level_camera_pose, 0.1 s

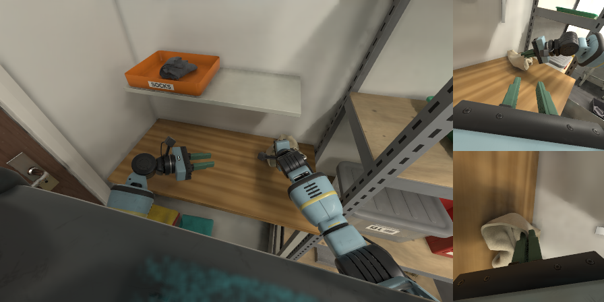R 214 563 536, 3 54 84, -17 -83 53, 3. L -61 491 413, 92 23 32, 33 1 -94, 30. Base. Head 15 47. Camera 1443, 0 73 68, 100 0 0
R553641384503554584483417553003 L485623353592523532533501406030 B500500500 E500500

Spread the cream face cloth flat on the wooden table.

R552636381503553585487416553004
